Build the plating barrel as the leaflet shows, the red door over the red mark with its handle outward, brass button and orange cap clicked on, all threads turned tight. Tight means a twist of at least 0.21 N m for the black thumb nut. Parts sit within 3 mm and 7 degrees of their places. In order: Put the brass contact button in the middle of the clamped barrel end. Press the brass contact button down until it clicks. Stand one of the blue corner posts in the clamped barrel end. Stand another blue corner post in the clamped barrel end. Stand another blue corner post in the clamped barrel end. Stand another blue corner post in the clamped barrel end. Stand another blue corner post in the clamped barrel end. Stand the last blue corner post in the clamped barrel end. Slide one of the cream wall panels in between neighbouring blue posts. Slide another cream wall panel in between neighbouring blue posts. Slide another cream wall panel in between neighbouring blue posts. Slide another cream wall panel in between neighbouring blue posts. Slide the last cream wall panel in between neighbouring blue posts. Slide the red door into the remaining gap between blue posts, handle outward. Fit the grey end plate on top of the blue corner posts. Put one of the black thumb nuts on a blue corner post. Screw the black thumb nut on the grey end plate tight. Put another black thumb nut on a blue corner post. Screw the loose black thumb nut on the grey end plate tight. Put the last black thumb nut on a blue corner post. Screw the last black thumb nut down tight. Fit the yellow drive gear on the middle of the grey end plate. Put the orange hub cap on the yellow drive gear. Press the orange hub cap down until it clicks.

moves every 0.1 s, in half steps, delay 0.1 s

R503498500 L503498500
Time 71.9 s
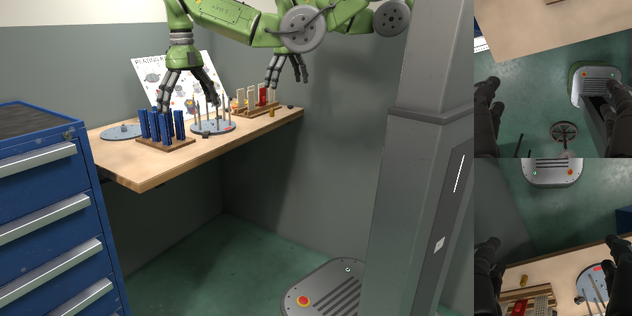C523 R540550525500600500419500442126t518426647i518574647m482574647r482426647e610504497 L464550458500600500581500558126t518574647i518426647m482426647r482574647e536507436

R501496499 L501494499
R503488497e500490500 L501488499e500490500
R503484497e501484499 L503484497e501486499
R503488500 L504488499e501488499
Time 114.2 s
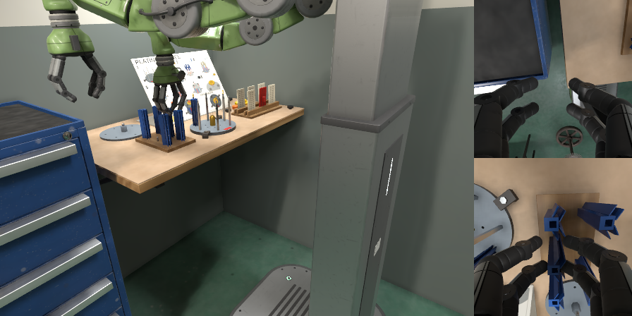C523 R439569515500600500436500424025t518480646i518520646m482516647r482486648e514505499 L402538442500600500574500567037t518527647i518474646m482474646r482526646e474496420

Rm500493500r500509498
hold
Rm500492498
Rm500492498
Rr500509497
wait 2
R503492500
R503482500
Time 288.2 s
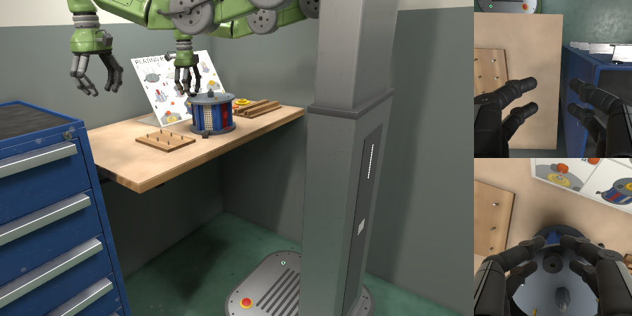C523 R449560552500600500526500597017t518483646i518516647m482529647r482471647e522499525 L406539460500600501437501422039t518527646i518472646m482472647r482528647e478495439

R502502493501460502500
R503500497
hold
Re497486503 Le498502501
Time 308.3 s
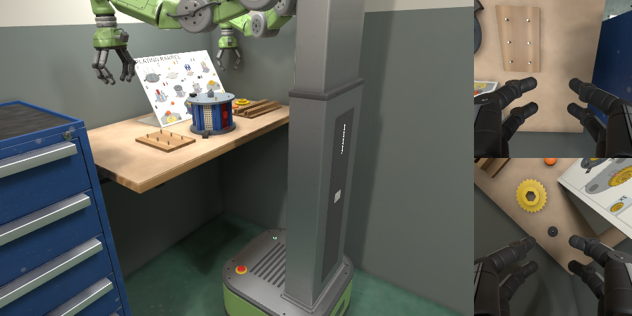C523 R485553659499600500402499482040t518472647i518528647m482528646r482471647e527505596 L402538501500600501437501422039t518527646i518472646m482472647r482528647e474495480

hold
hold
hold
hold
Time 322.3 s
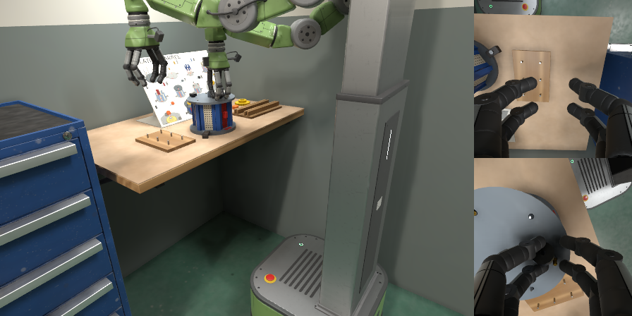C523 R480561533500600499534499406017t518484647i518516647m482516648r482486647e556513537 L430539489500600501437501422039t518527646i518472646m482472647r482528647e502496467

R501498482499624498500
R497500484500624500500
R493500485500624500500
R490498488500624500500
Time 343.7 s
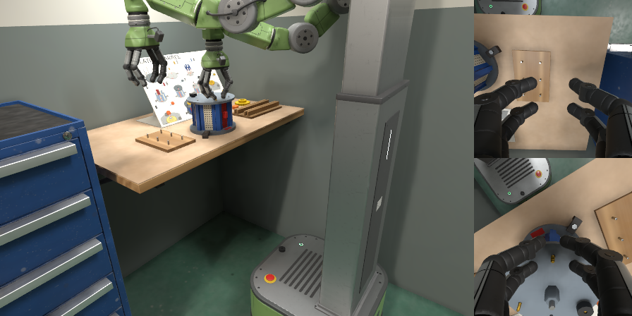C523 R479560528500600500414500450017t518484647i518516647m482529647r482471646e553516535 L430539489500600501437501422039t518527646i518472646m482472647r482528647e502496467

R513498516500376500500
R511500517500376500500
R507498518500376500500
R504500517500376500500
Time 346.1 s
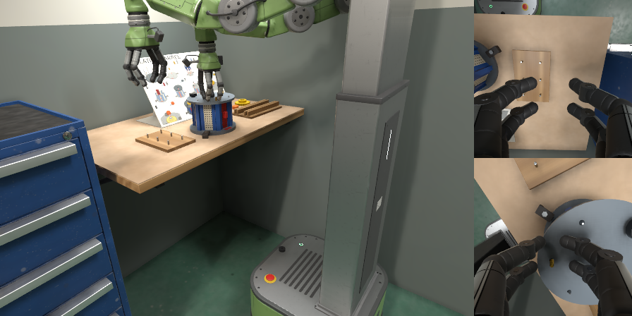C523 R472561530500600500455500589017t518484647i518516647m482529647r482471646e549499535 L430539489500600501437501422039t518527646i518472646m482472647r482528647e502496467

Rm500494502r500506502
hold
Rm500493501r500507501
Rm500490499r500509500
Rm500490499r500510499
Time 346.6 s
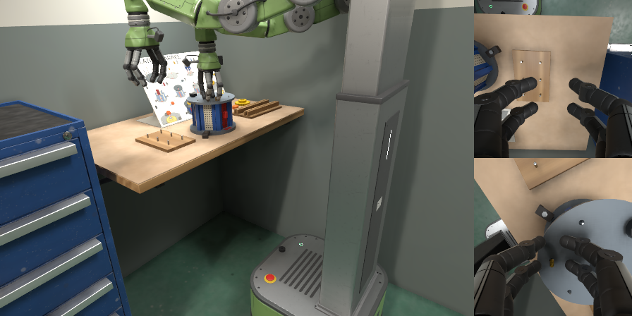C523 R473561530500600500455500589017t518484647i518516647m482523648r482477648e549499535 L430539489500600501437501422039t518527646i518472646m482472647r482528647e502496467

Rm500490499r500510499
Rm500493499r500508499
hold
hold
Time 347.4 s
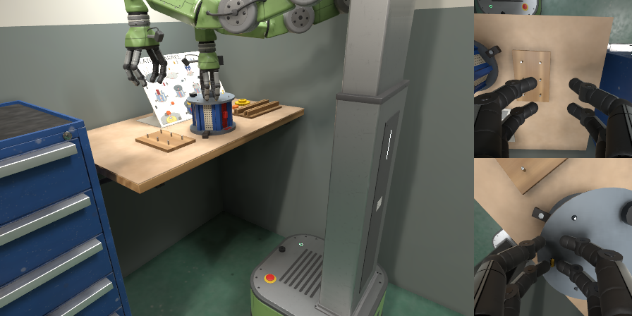C523 R472561531500600500478500598017t518484647i518516647m482512647r482489647e549500536 L430539489500600501437501422039t518527646i518472646m482472647r482528647e502496467

R505500519501620502500
R509500518501624502500
R514498514500624500500
R516498513500624500500
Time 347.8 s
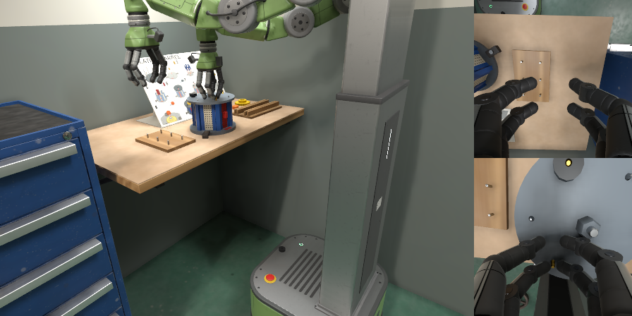C523 R473561534500600500560500580017t518484647i518516647m482512647r482489646e550503537 L430539489500600501437501422039t518527646i518472646m482472647r482528647e502496467

R519500511500624500500
R521500507500624500500
R521500501500624500500
R522498498500624500500
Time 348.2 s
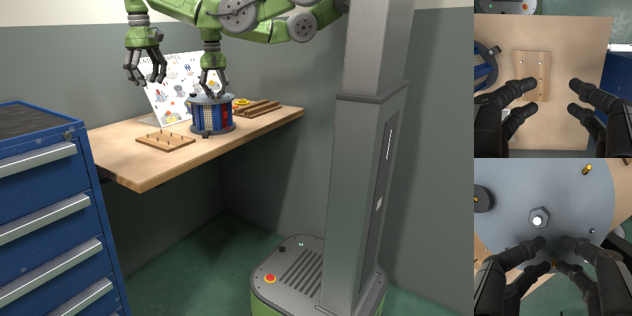C523 R476561536500600500600500504017t518484647i518516647m482512647r482489646e553507538 L430539489500600501437501422039t518527646i518472646m482472647r482528647e502496467

R521500494500624500500
R518500491499622498500
R516500487499622498500
R510498484500624500500
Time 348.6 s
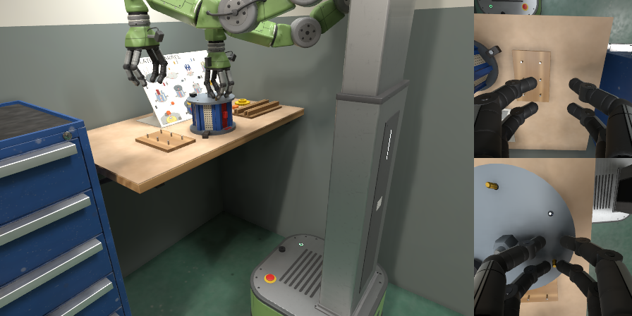C523 R480561535500600500567500425017t518484647i518516647m482512647r482489646e556511537 L430539489500600501437501422039t518527646i518472646m482472647r482528647e502496467

R506498482502624499500
R503498482500624500500
R502500483500624500500
R496500483500624500500
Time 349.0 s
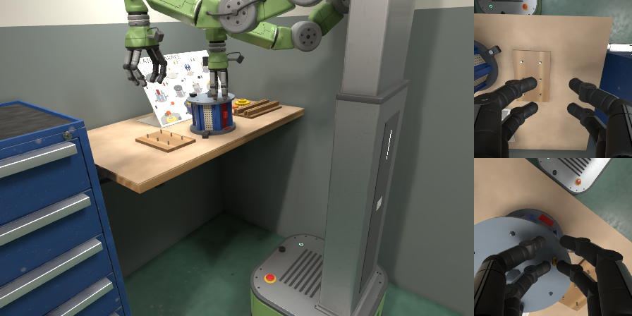C523 R481561531500600500484500401017t518484647i518516647m482512647r482489646e556514536 L430539489500600501437501422039t518527646i518472646m482472647r482528647e502496467

R493500485500624500500
R492498486498624501500
R488498492498624501500
R485498494500624500500
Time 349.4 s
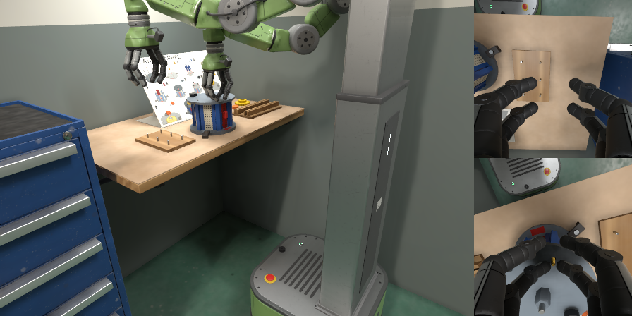C523 R479561528500600500414500450017t518484647i518516647m482512647r482489646e554517535 L430539489500600501437501422039t518527646i518472646m482472647r482528647e502496467

R485500497500624500500
R484498500500618500500
R488498504498598501500r500500501
R493498503501572502500r500500501
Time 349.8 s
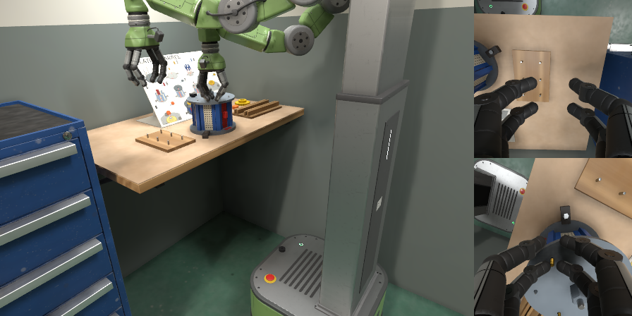C523 R475561527501600500405501532017t518484647i518516647m482512647r482488646e550517535 L430539489500600501437501422039t518527646i518472646m482472647r482528647e502496467

R497500503501540502500
Rr500502500
R504498502498502501500r500502499
hold
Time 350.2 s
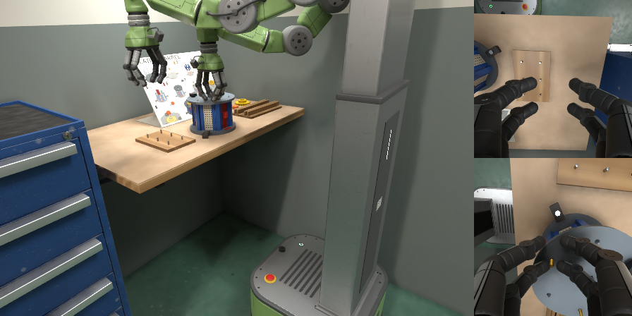C523 R474561528500600500416500555017t518484647i518516647m482512647r482488647e548517535 L430539489500600501437501422039t518527646i518472646m482472647r482528647e502496467

R503498500500500500500r500503498
Rr500502498
Rr500502498
Rm500507499r500494499
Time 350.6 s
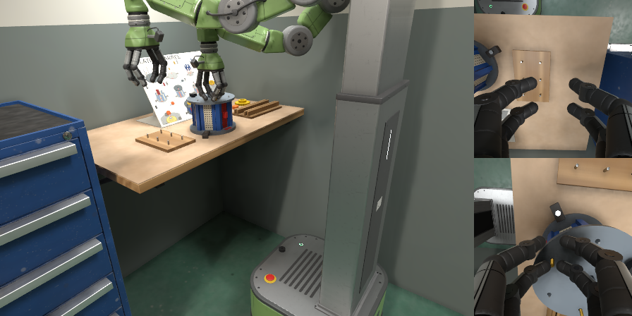C523 R474561528500600500416500555017t518484647i518516647m482512647r482489646e549518535 L430539489500600501437501422039t518527646i518472646m482472647r482528647e502496467

Rm500506499r500494499
Rm500507499r500494499
Rm500509500r500491500
Rm500510501r500490501
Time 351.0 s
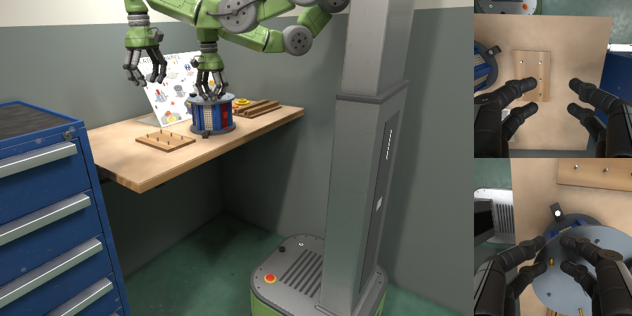C523 R474561528500600500416500555017t518484647i518516647m482518646r482483645e549517535 L430539489500600501437501422039t518527646i518472646m482472647r482528647e502496467

Rm500510501r500489502
Rr500492501
Rm500504500
hold
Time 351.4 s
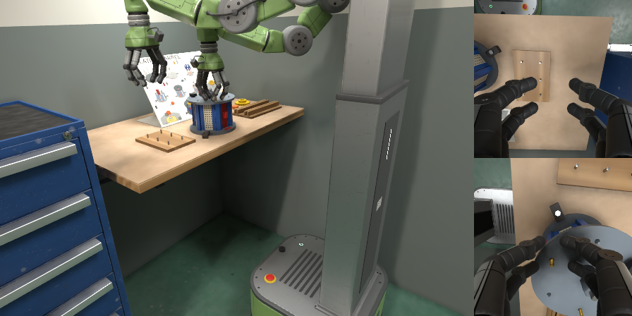C523 R474561528500600500416500555017t518484647i518516647m482528647r482472646e549517535 L430539489500600501437501422039t518527646i518472646m482472647r482528647e502496467

hold
R506498498500476500500
R510496497500448500500
R516496497500416500500
R519496498500394500500
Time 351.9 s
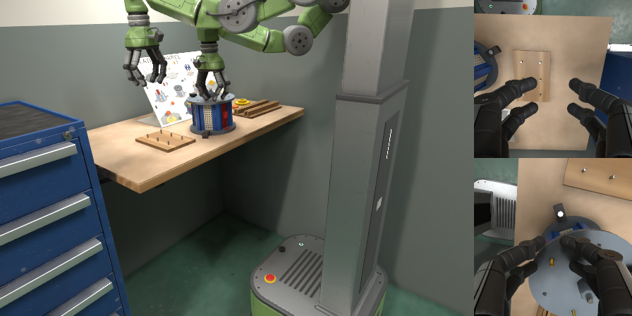C523 R475561527500600500408500540017t518484647i518516647m482529647r482471646e549517535 L430539489500600501437501422039t518527646i518472646m482472647r482528647e502496467

R521498501500382500500
R521500504500380500500
R519500508500380500500
R516498513500380500500
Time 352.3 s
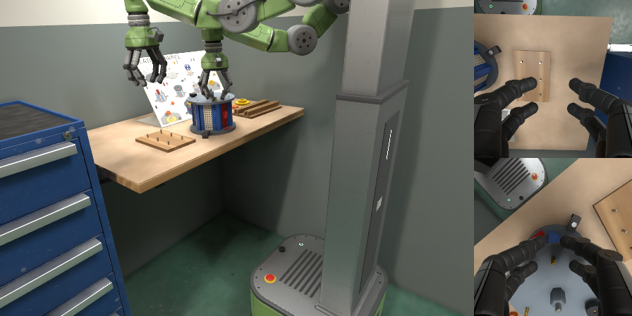C523 R478561528500600500407500462017t518484647i518516647m482529647r482471646e553517535 L430539489500600501437501422039t518527646i518472646m482472647r482528647e502496467

R513498516500378500500
R511500517500378500500
R508500517500378500500
R504498517500380500500
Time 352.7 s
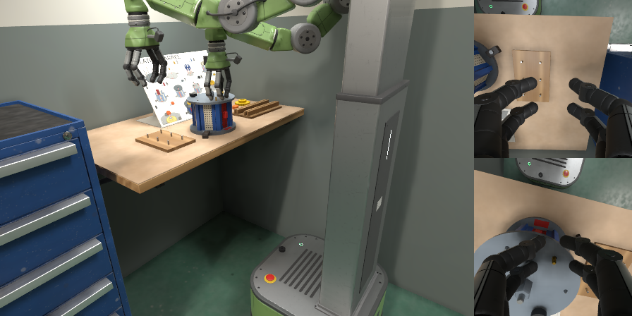C523 R481561530500600500469500405017t518484647i518516647m482529647r482471646e556516536 L430539489500600501437501422039t518527646i518472646m482472647r482528647e502496467

R499498518500380500500
R497500518500380500500
R491500515500380500500
R489498512501380502500
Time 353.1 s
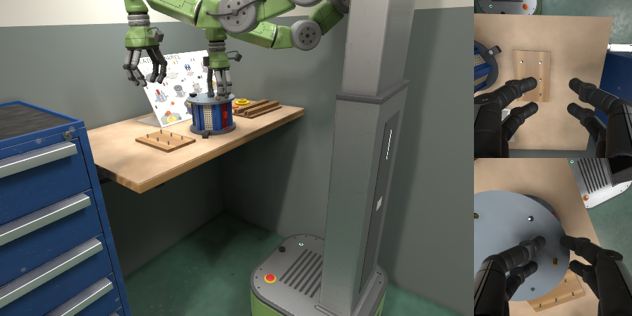C523 R480561534500600499552499415017t518484647i518516647m482529647r482471646e556513537 L430539489500600501437501422039t518527646i518472646m482472647r482528647e502496467

R486498508501378502500
R487498506500378500500
R484498503500380500500
R486498498498380501500
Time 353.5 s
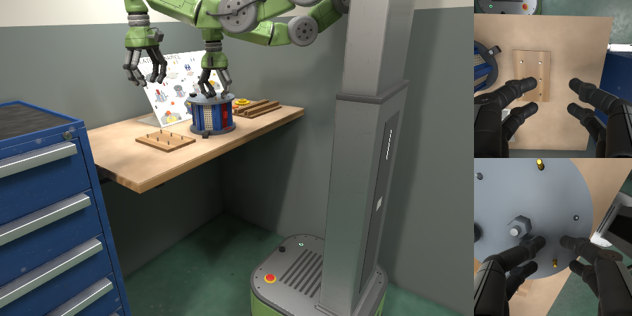C523 R477561536501600500599499485017t518484647i518516647m482529647r482471646e553510538 L430539489500600501437501422039t518527646i518472646m482472647r482528647e502496467

R485498494500380503500
R487498490500380503500
R490498488500380500500
R494500487500378500500
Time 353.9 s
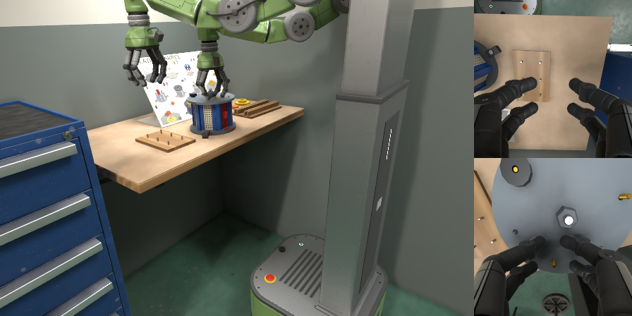C523 R473561535500600500576500565017t518484647i518516647m482529647r482471646e550506537 L430539489500600501437501422039t518527646i518472646m482472647r482528647e502496467

R497502484500378500500
R501504482498384501500
R503504485498404501500
R505504491500430500500
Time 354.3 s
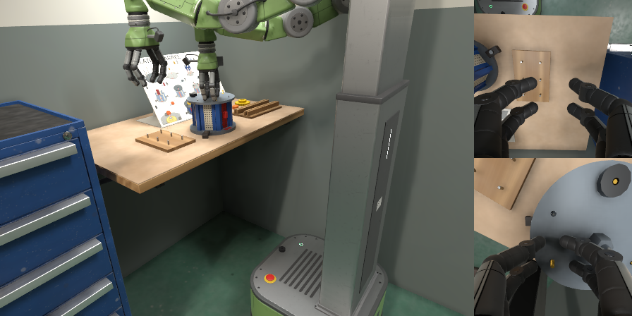C523 R472561531501600500501500600017t518484647i518516647m482529647r482471646e549503536 L430539489500600501437501422039t518527646i518472646m482472647r482528647e502496467

R503502495500462500500
R502498499498486501500
hold
hold
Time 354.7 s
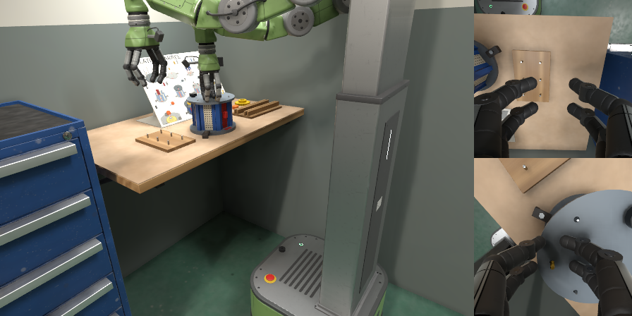C523 R472562530500600500468500595017t518484647i518516647m482529647r482471646e549502536 L430539489500600501437501422039t518527646i518472646m482472647r482528647e502496467

R504498499
hold
R504496499
hold
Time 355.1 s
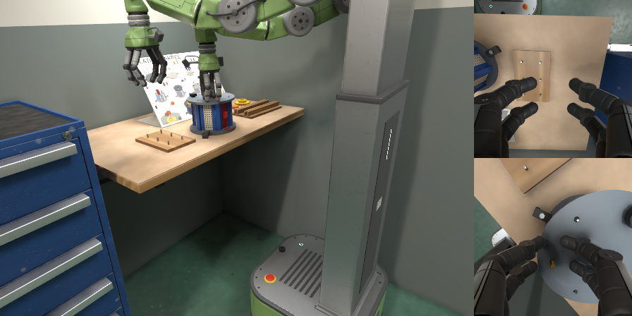C523 R472562530500600500468501595017t518484647i518516647m482529647r482471646e549502536 L430539489500600501437501422039t518527646i518472646m482472647r482528647e502496467

hold
hold
Rm500489502r500510502
Rm500480494r500520494
Rm500480494r500520494
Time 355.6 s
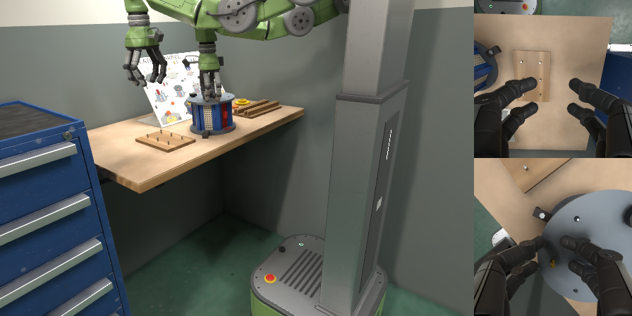C523 R473561530500600500468501595017t518484647i518516647m482525648r482474647e550502536 L430539489500600501437501422039t518527646i518472646m482472647r482528647e502496467

Rm500480492r500520492
Rm500482491r500518491
Rm500482490r500518490
Rm500483489r500517489
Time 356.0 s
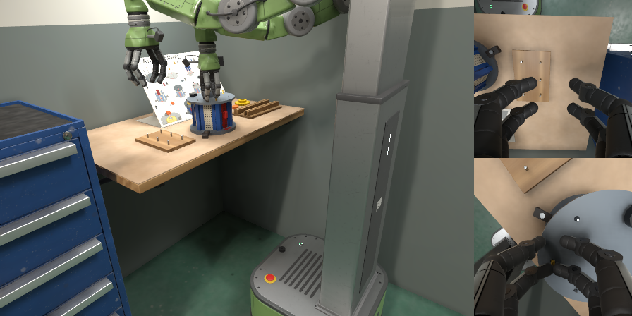C523 R473561530500600500468500595017t518484647i518516647m482506640r482493640e550502536 L430539489500600501437501422039t518527646i518472646m482472647r482528647e502496467

Rm500483489r500517489
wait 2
R503500503501524502500
R501500507501552502500
R502500512500582500500e498492504 Le498502501
R503500516500604500500
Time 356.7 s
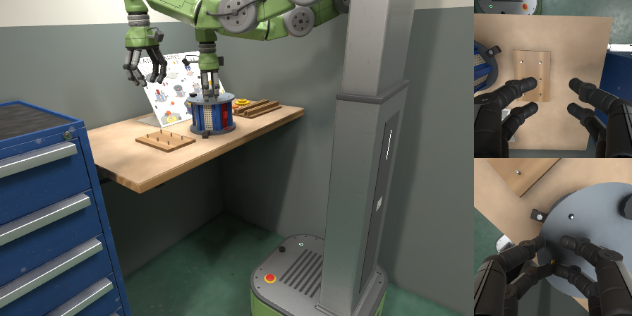C523 R472561531500600500485500599017t518484647i518516647m482506640r482493640e549503536 L430539489500600501437501422039t518527646i518472646m482472647r482528647e502496467

R507502518500618500500
R510502515500620500500
R513500513500620500500
R516500510501620502500
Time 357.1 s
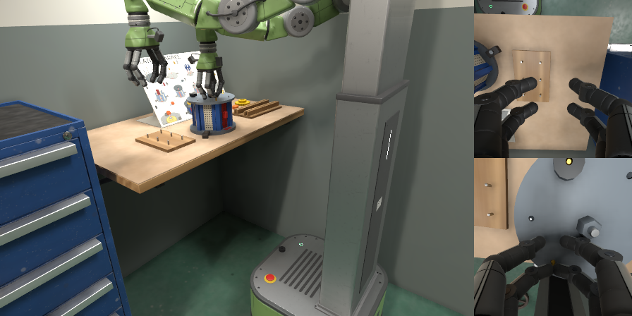C523 R473561534500600500560500580017t518484647i518516647m482506640r482494640e550503537 L430539489500600501437501422039t518527646i518472646m482472647r482528647e502496467

R518500506501620502500
R518502503500620500500
R517502499500620500500
R516500495500620500500
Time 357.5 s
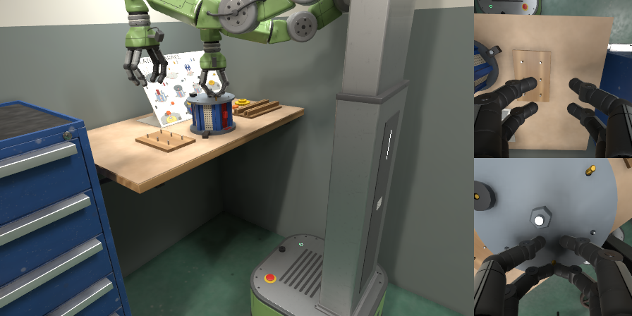C523 R476561536500600500600500508017t518484647i518516647m482507640r482494639e553507538 L431538489500600501437500422039t518527646i518472646m482472647r482528647e502496468

R517500492502620499500
R512502490502620499500
R510502487500622500500
R507502487500618500500
